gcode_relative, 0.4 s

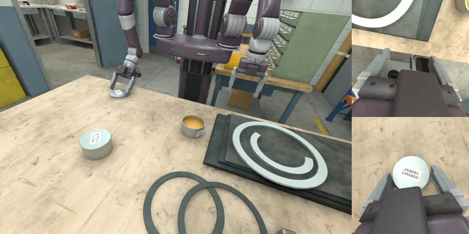R 411 -282 24, 72 -4 -70, -4 -100 1, 94. L 380 307 151, 0 0 -100, 0 -100 0, 94. Camera 1042 234 434, -77 -23 -59, -35 93 8

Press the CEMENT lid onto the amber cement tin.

T1 G91 G1 X13.0 Y0.4 Z0.2
T2 G91 G1 X-0.4 Y0.3 Z0.0
